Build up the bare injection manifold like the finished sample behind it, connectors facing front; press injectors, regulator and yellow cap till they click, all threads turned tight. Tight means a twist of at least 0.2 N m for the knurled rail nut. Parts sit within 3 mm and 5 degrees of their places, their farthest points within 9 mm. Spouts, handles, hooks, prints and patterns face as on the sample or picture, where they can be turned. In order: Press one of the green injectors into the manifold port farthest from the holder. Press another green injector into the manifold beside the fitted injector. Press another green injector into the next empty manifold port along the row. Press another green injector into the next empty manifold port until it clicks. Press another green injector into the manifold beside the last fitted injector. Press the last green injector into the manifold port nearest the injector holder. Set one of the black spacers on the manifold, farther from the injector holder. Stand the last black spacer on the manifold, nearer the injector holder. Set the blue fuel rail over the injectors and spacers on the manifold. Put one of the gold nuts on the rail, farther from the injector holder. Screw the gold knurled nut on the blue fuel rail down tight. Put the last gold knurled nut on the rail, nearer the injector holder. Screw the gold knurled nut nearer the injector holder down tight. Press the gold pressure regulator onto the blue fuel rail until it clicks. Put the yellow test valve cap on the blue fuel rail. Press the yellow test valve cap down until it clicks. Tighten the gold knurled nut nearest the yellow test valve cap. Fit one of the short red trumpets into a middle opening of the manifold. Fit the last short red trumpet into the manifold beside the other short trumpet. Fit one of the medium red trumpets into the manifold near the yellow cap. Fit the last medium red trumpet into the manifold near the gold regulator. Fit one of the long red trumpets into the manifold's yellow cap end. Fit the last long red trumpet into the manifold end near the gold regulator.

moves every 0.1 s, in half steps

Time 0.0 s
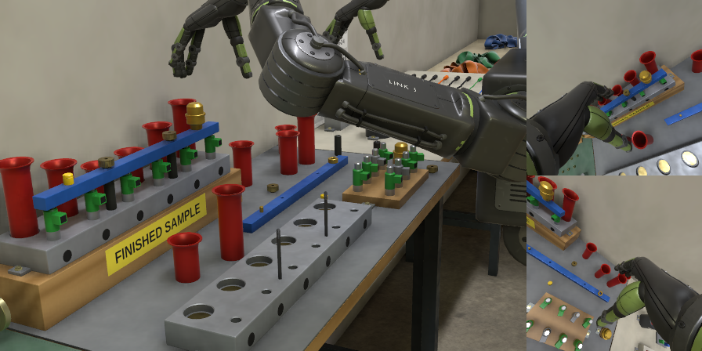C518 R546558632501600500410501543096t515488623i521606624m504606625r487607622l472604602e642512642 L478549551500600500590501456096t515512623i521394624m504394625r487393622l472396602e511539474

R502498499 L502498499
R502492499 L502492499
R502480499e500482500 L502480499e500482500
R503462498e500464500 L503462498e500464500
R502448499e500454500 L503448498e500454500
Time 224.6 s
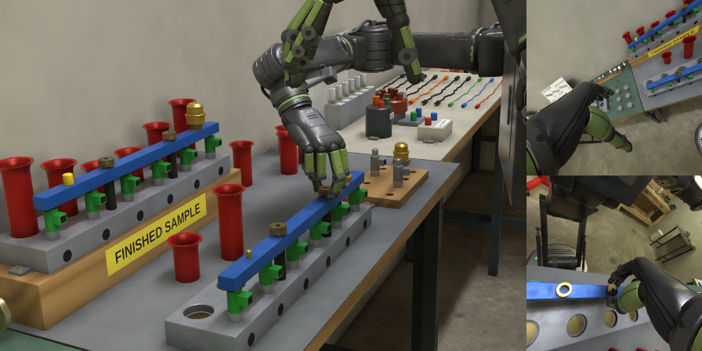C518 R523598532501600500566499425023t515527624i523565626m506565626r490540566l479539559e553551607 L522531427500600500597500476096t515512623i521394624m504394625r487393622l472396602e565542378

R503498503503426501500t500504500i500494500m500494500
R503498503502472499500t500501499i500498499m500498499
R501498504500522500500t501510497i499495498m500495497r500500499l500500499e507494512
R501500504501566502500t501519494i499492497m500492496r500500497l500500497
R503498503501596502500t502523492i498489496m500489495
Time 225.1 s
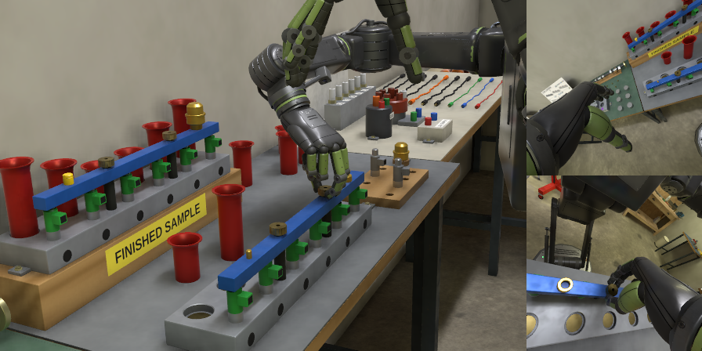C518 R523598532501600501559500419018t515530624i524562625m506563625r490540564l479539557e552551605 L523531427500600500597500476096t515512623i521394624m504394625r487393622l472396602e565541378

R503498503501610502500t502521493r500500497l501500497e560482571
R503498503500612500500t503521493m499488495r500500497
R503498503500602500500r500500497l501501498e554454550
R503498503500588500500r500500497l500501498
R503498503500578500500
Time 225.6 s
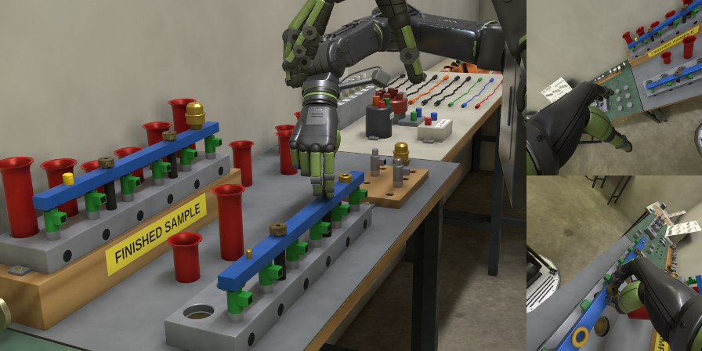C518 R524599532502600501472501404018t515530624i523563625m506563625r490540560l479540554e566542620 L523531427500600500597500476096t515512623i521394624m504394625r487393622l472396602e565542378

R503498503501574502500i499488496r500501497l500500498
R503498503501574502500e511476506
R503498503501574502500e497498497
R503498503500574500500t503520493r500501499l500501499
R503498503500582500500
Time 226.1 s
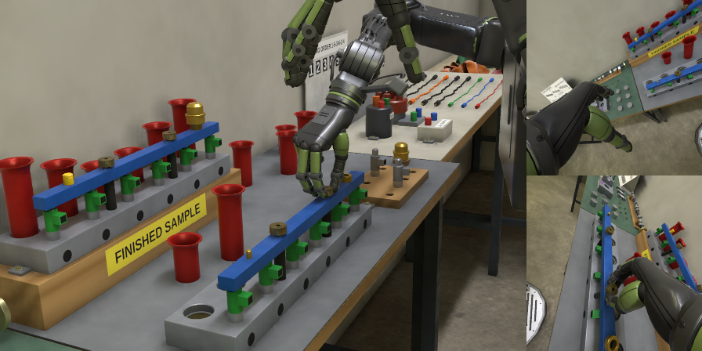C518 R524599532502600500418501443017t515531624i525562625m506563625r490541557l478541552e567538620 L522531427500600500597500476096t515512623i521394624m504394625r487393622l472396602e565541378

R505498502501588502500
R504498500503596501500i497488496r499501499l500501499
R503498501503608501500e426486415
R503498501503614501500
R503498501503614501500e433480391
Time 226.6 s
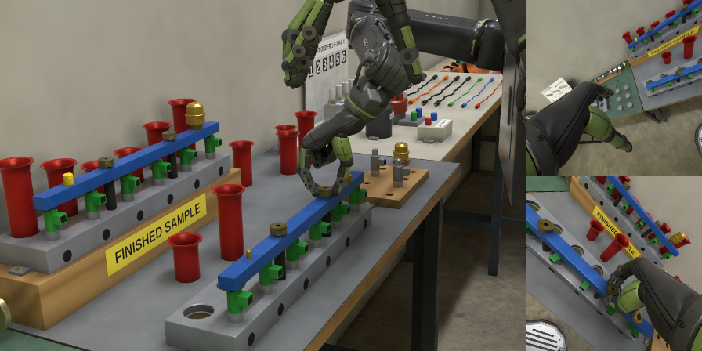C518 R523599532501600500406501534017t516530624i524563625m506563625r490542556l478542551e551537603 L522531427500600500597500476096t515512623i521394624m504394625r487393622l472396602e565542378

R503498501503614501500e451444386
R503498501501614502500e468430390
R503496501501598502500e483446412
R503496501500574500500t501519494i498489497m500490496r500501500e493462438
R503496503500528500500t500509498i499495499m500496499
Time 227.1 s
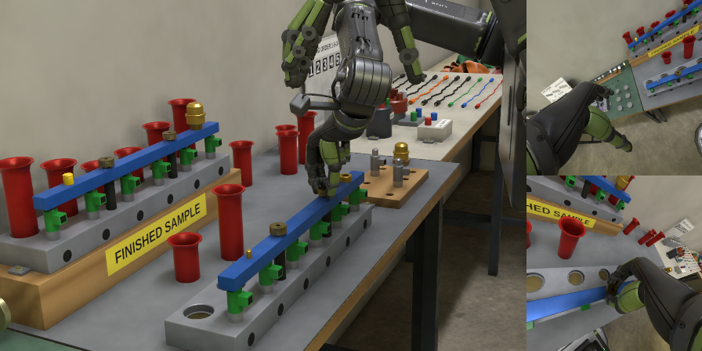C518 R523599532500600501463499593018t516530624i524562625m506563625r490543556l478542551e544524579 L522531427500600500597500476096t515512623i521394624m504394625r487393622l472396602e565541378

R503496503500478500500t500499500i500501500m500501500r500499500
R503498503500432500500t500498500i500503500m500502500r500499500e516484535
R503498501498404501500t500496500i500504500m500504500
R503498501498390501500t499495500i500506500m500507500r500499502l500499501e538486580
R503498503500386500500t499495500r500499506l501498505
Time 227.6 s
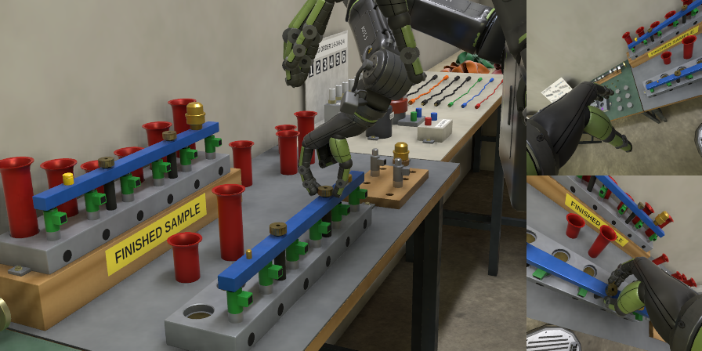C518 R523599532500600500409500543029t516524624i524569626m506569625r490541557l478541551e549521590 L523531427500600500597500476096t515512623i521394624m504394625r487393622l472396602e565541378

R503498503500384500500t499498500r500499505l500498504e558504598
R503498501500386500500l501498504
R503496501498394501500r500500502l501498503
R503498501497406499500r500500502l501499503e554506560
R501498502497416499500r500500502e542482531
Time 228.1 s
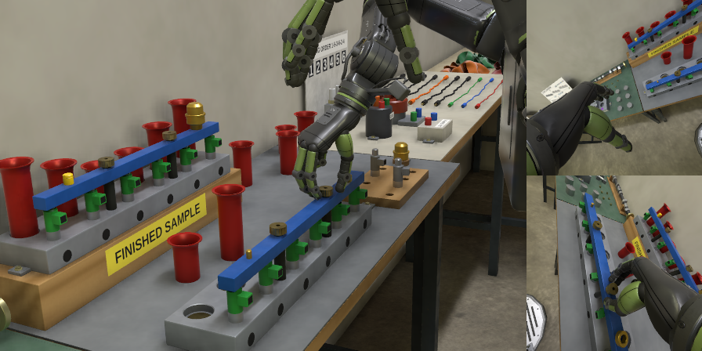C518 R524599532502600501410502457032t516523624i524570626m506571626r490540563l479538557e565523613 L523531427500600500597500476096t515512623i521394624m504394625r487393622l472396602e565542378

R501496502498428501500i499500500r500500502
R501496502498440501500r500500502l500500501
R499498503498444501500r500500502
R499498503498444501500l500501501e498540518
R501500502498440501500e493582531
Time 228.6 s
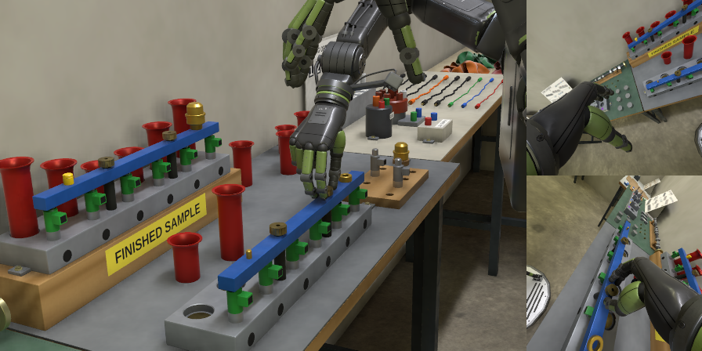C518 R524599532502600500448501415032t516523624i523570626m506571626r490540566l479539559e568523616 L523531427500600500597500476096t515512623i521394624m504394625r487393622l472396602e565542378

R503500503500432500500e484608524
R503498503500428500500e478610509
R503498503500418500500
R503500501500404500500
R502498499501392502500t499504500i500495500m500495500
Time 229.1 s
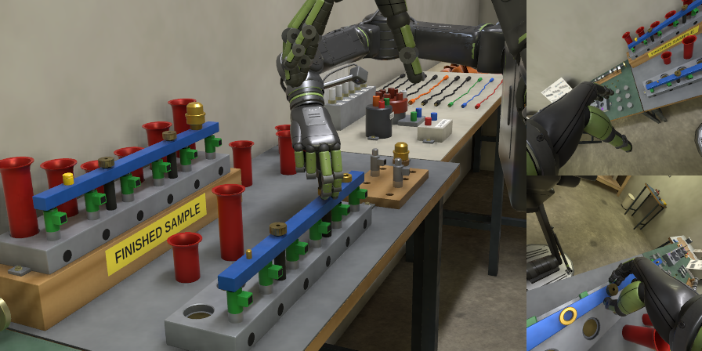C518 R524599533502600501527500404032t516523624i523570626m506571626r490540566l479539559e561546615 L522531427500600500597500476096t515512623i521394624m504394625r487393622l472396602e565542378

R502498499499388503500
R500498500498396501500t500504500i500494500m500495500e441512426
R501498502500420500500t500504500i500494500m500495500
R503498503503450501500i500494500m500495500
R503500503503478501500t500499500i500500499m500494499
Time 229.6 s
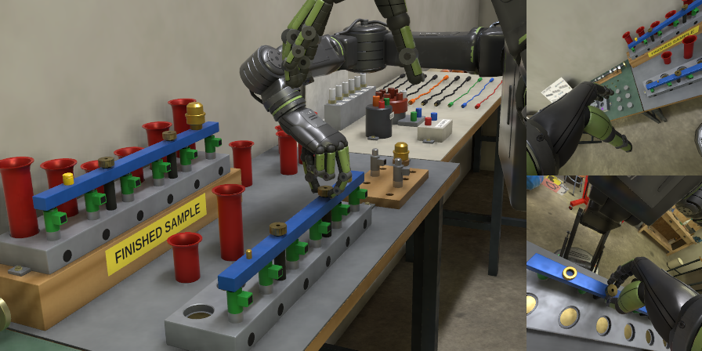C518 R523598532501600501584499445020t515527625i524562626m506563626r490540566l479539559e548550600 L522531427500600500597500476096t515512623i521394624m504394625r487393622l472396602e565541378

Rt500505499i500497499m500498499
Rt501515496i499493498m500495497r500500497l500500498
R501498504500500500500t501517495i499491498m500494497l501500497
Rm500493497r500500497
Ri499491497m500492497r500500497l501501498
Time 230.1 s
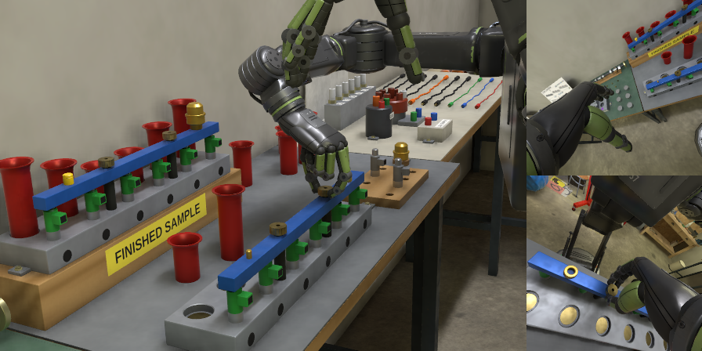C518 R523598532501600501584499446018t515530624i524562626m506563625r490540563l479539557e548550599 L522531427500600500597500476096t515512623i521394624m504394625r487393622l472396602e565541378

R503498501501512502500t502518495i498490497m500490496r500500497l500500498
R503498501501536502500r500500497l500500498
R503498503500564500500t502519494i498490497r500500497l500500498e531496550
R501498504498592501500l500501498
R501498504501608502500t503521493i498489496m499489496r500501497l500501498e558482572
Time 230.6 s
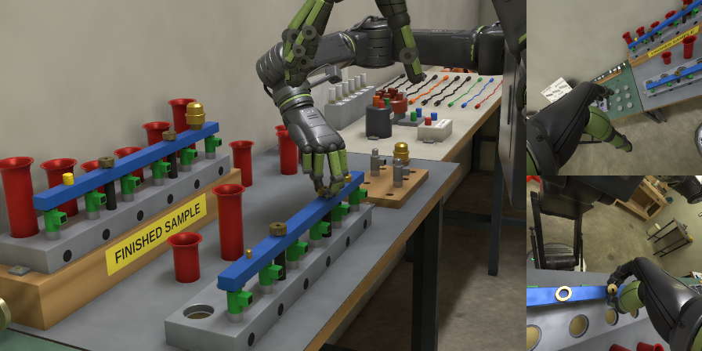C518 R523598532501600501553500416017t514530624i524562626m506563625r490540559l479540553e554549608 L523531427500600500597500476096t515512623i521394624m504394625r487393622l472396602e565541378

R503498503501612502500t503522493i498488496m499488495l500501498
R503498503498602501500e557454553
R503498501498588501500i497488496r500501499l500501499
R503498501498578501500
R503498501498566501500
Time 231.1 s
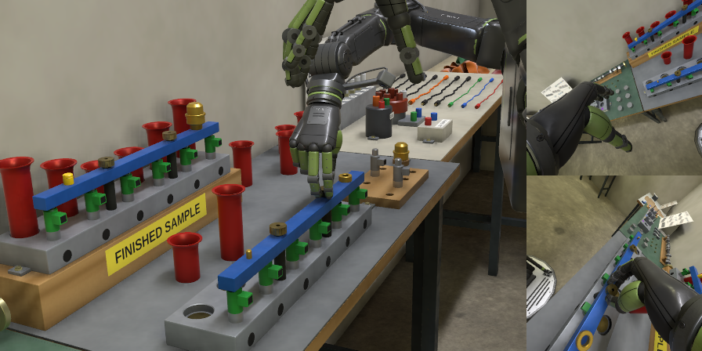C518 R524599532501600501469501405017t515530624i524562626m505563625r490542556l478542551e567539620 L523531427500600500597500476096t515512623i521394624m504394625r487393622l472396602e565542378

R503498501498548501500t504521492r499502499e508466499
R501498502500532500500
R503498501500524500500
R503498503500522500500
R503498503500522500500e501510504
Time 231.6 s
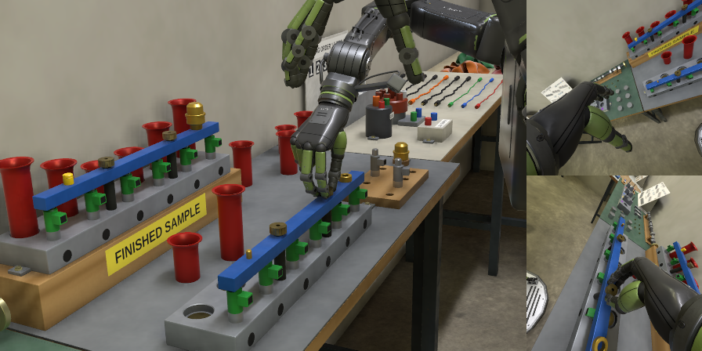C518 R524599532501600500439500421017t516530624i524562626m505562625r490543556l478542551e568534620 L522531427500600500597500476096t515512623i521394624m504394625r487393622l472396602e565541378

R503498503502522499500e496520501
R503498503500522500500
R503498501500524500500e493518498
R503498503500524500500t501521493m500490495e492526497
R503498503502528499500e490528497
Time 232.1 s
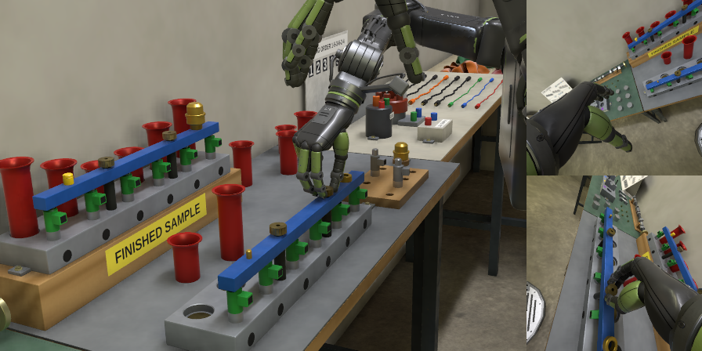C518 R524598532501600500425500434017t516530624i524562626m505562625r490543556l478542551e567539621 L523531427500600500597500476096t515512623i521394624m504394625r487393622l472396602e565541378

R505500502502554499500
R505500502502582499500
R503498501500600500500
R503500501500610500500
R503500501502614499500e423492401
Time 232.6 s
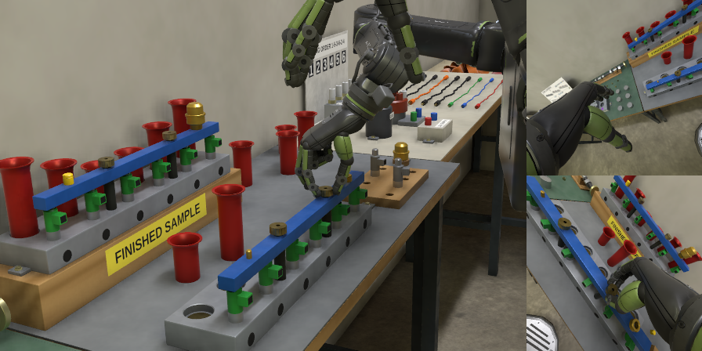C518 R523599532500600499401501513017t515530624i524562626m505563625r490543556l478542551e555542609 L523531427500600500597500476096t515512623i521394624m504394625r487393622l472396602e565542378

R503498501502614499500e434454386
R503498501502616499500e452414383
R503498501502616499500e469418388
R503496501501598502500e483444412
R503496501501572502500t502519494i498488496m500490496e493460438
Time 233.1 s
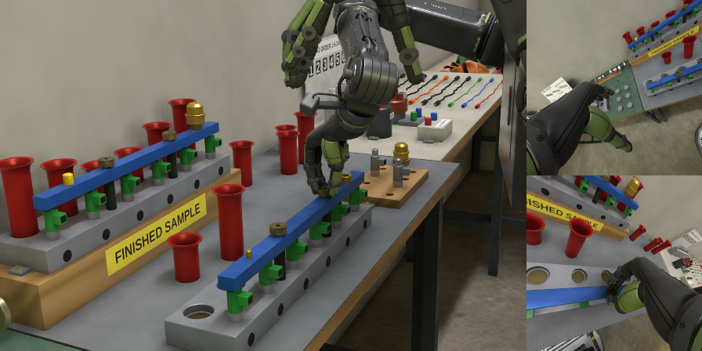C518 R523598532499600501454499589017t515530624i524562626m505563625r490543556l478542551e544526582 L522531427500600500597500476096t515512623i521394624m504394625r487393622l472396602e565541378

R503496501500528500500t501509498i499495499m500495499
R503496501499478498500t500499500i500501500m500501500
R503498503497434499500t500498500i500503500m500502500e517484538
R503498503498404501500t500496500i500504500m500504500
R503498501500390500500t500494500i500508500m500507500r500499502l500499501
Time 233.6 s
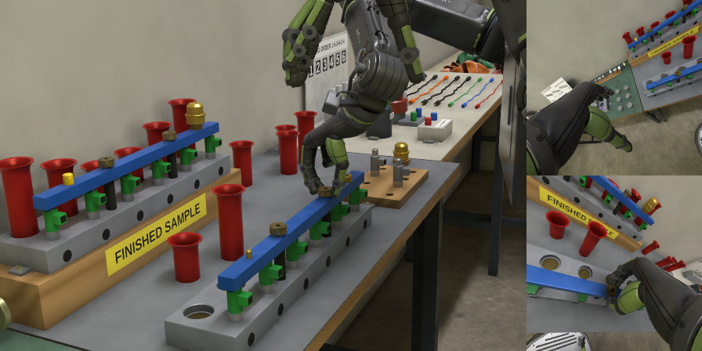C518 R523598532500600500421500561025t515526624i524566626m505566625r490543556l478542551e547521586 L523531427500600500597500476096t515512623i521394624m504394625r487393622l472396602e565541378

R503498501500384500500t500494500i500506500m501505500r500498506l501498505e547496591
R503498503498384501500t500498500i500503499r500499504l500499503
R503498503498386501500r501497504l501499505e566512603
R503498503498396501500r500498504l501499504
R503496501499406503500e553502559
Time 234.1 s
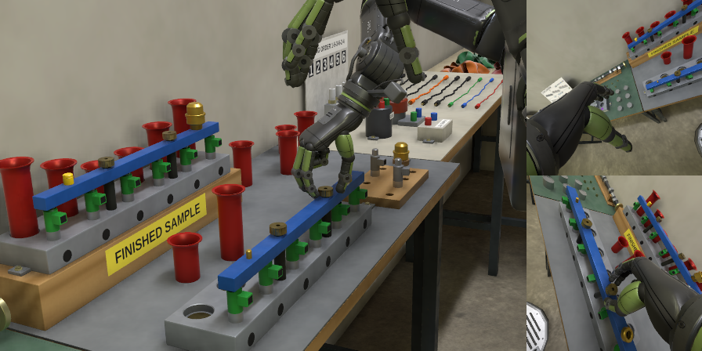C518 R524599532501600500406501465032t515523624i524571625m506570625r490539563l479539558e562523610 L523531427500600500597500476096t515512623i521394624m504394625r487393622l472396602e565541378

R503498501498414501500r500500502l500500502e542482531
R501498502498426501500r500500502l500500501
R499496503498440501500
R499496503500446500500r500501501
R499498503500446500500e497542519
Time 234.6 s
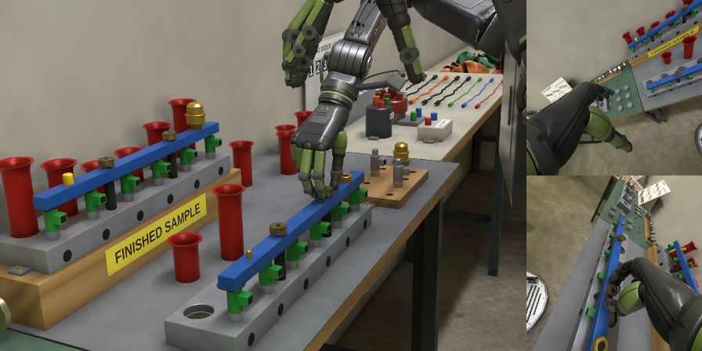C518 R524598532501600501444501417032t515523624i524571625m506570625r490540566l479539559e568519614 L523531427500600500597500476096t515512623i521394624m504394625r487393622l472396602e565542378

R501500502498440501500e493584533
R503500503498434501500e486608525
R503500503500430500500e477606507
R503500503500420500500e466586485
R503498501501406502500
